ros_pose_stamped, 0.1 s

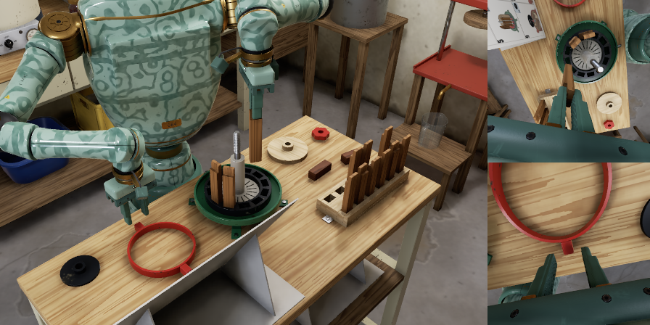R 455 -181 58, 0 0 -100, 35 -94 0, 38. L 522 106 323, 0 0 -100, -99 13 0, 9. Base. Camera 1391 -283 921, -73 30 -61, 39 92 -1
right_pose: {position: {x: 0.4550, y: -0.1812, z: 0.0579}, orientation: {x: 0.984, y: 0.177, z: 0.001, w: 0.001}}
right_gripper: {position: 0.0377}
left_pose: {position: {x: 0.5218, y: 0.1055, z: 0.3226}, orientation: {x: -0.658, y: 0.753, z: 0.001, w: 0.000}}
left_gripper: {position: 0.0089}
base: {forward: 0.0000, left: 0.0000, turn_left: 0.000}

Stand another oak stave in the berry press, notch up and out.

right_pose: {position: {x: 0.4549, y: -0.1810, z: 0.0580}, orientation: {x: 0.984, y: 0.177, z: 0.001, w: 0.001}}
left_pose: {position: {x: 0.5242, y: 0.0779, z: 0.3221}, orientation: {x: -0.649, y: 0.761, z: -0.003, w: 0.001}}
left_gripper: {position: 0.0000}
base: {forward: -0.0002, left: 0.0001, turn_left: 0.000}
